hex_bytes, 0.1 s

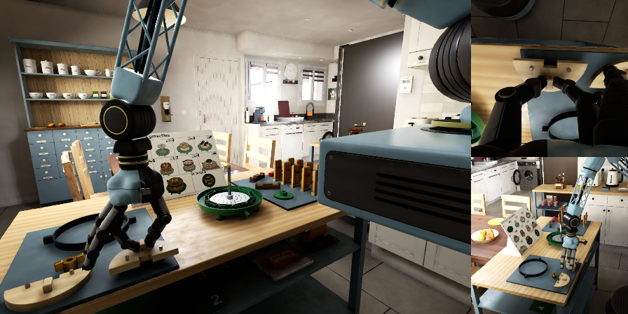R -221 293 502, 0 100 0, -86 0 -51, 7, tips 0 -16 175, 30 106 171, 0 14 177, -30 105 171. Camera 360, 0 19 98, 100 2 0

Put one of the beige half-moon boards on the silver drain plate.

7C57A9750800800800FFF8008008008008008008008008008007E6804
